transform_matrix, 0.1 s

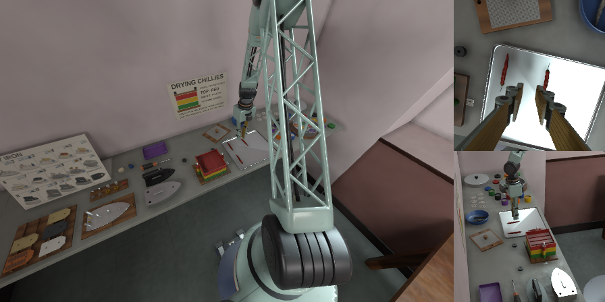R 701 -286 98, -1 3 -100, 8 -100 -3, 28. Base. Head -28 49. Camera 49 174 838, 58 -31 -75, -47 -88 0
matrix: 0.997 0.078 -0.011 0.701 0.079 -0.996 0.033 -0.286 -0.008 -0.033 -0.999 0.098; gripper: 0.028
base: 0.000 0.000 0.000
head: -0.485 0.850

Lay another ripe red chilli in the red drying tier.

matrix: 0.996 0.084 0.001 0.712 0.084 -0.996 0.003 -0.320 0.001 -0.003 -1.000 0.071
head: -0.482 0.848
